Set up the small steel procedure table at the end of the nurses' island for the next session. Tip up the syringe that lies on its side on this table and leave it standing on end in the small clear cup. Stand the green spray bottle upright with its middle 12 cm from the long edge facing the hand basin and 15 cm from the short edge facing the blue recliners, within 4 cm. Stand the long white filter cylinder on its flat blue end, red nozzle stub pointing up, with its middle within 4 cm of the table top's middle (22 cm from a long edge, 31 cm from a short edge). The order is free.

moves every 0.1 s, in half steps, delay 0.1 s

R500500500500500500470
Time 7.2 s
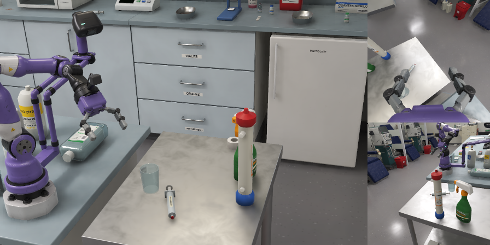C526 R447647536550560437423498436082

R500502500502504498500
R502506500505510495500
R506510501510520490500
R507516504515532487500
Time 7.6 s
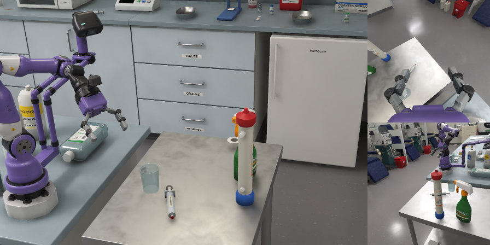C526 R447648536548560436419502441074

R509524504518542481500
R510530502521550476500
R510532502524554474500
R509532504524554474500
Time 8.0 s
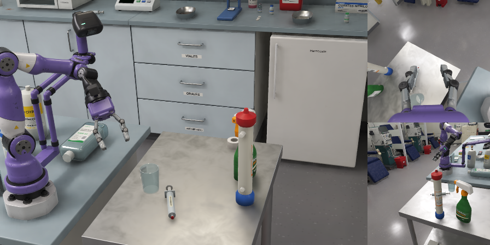C526 R449654537532565431406525479052

R509534504522554474500
R511534504522554474500
R511534504524554474500
R511536504524554474500
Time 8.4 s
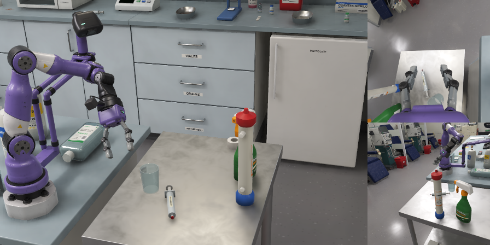C526 R451661538519571432411542519052

R513536507524554474500
R514534509524554472500
R518532510524554472500
R520532510522554474500
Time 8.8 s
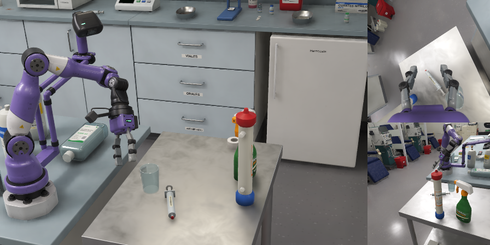C526 R455670540506581442442550565052

R520530510521554476500
R520528510521554476500
R522526511521554476500
R524524511519554475500
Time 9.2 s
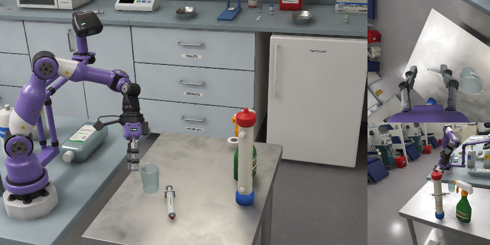C526 R459676542499588453479546586052

R524520511519554477500
R522518511519552479500
R523518509517552479500
R523516509516550481500
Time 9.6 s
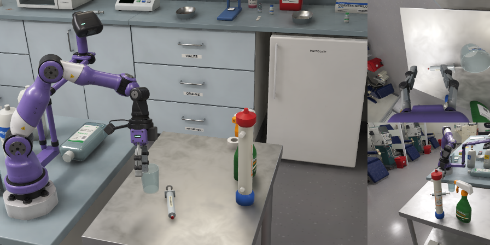C526 R465681544498595468528531591052

R523514509516550481500
R523514509514550480500
R521514508514550482500
R521514508516550483500
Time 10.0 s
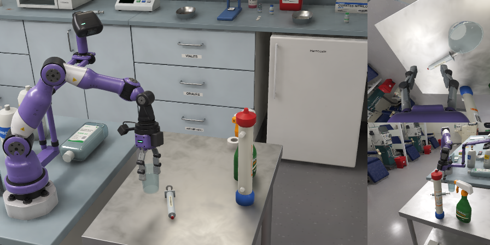C526 R470684546501598479564516575052

R521514508516550483500
R521516508516550483500
R521516508518550483500
R520516510520552484500
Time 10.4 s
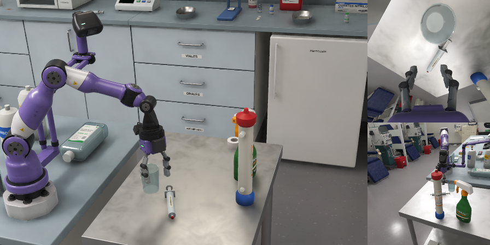C526 R475688548507599490589498546052

R518514510519550486500
R515512507517544485500
R511510504515534489500
R509506504510522492500
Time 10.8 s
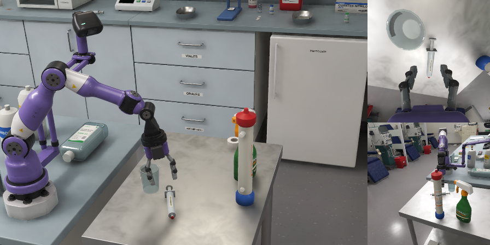C526 R478691550515599500598485513052

R505504503505512495500
R502500500502504498500
R500500500
R500500500
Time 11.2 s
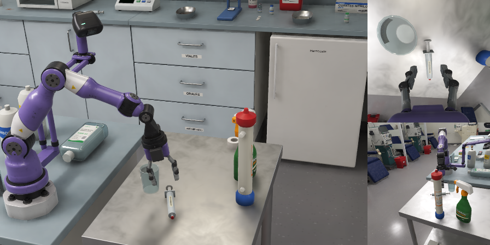C526 R479691550517598501598483507052

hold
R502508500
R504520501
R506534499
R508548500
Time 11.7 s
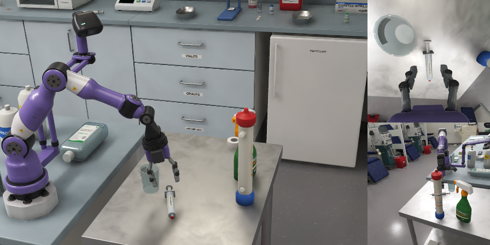C526 R479694550517598501598483507052

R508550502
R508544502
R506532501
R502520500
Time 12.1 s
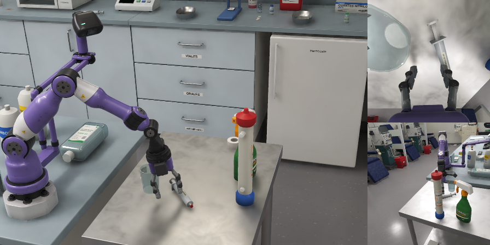C526 R481704551517599501598483507052

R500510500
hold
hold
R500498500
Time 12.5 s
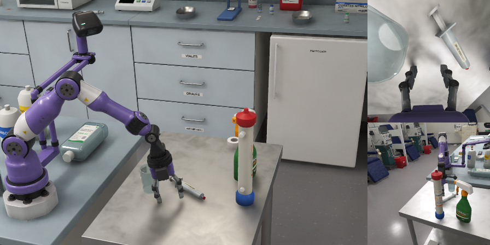C526 R481707551517598501598483507052

R500490500
R498478500
R494464499
R494452499498498502500
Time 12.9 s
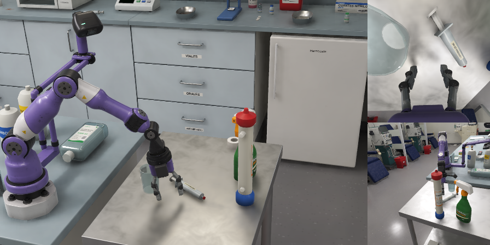C526 R481703551517598501598483507052

R498452500496490501500
R505460503494482501500
R512472509492476500500
R520482514490470500500
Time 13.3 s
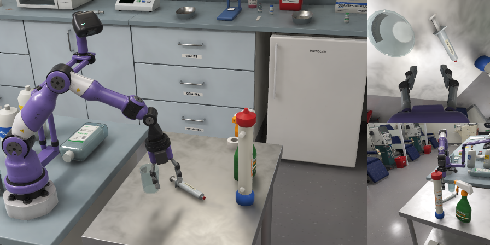C526 R482693551517598499596483520052

R522488521490468500500
R521492527490468500500
R517496534490468500500
R516498542490468500500
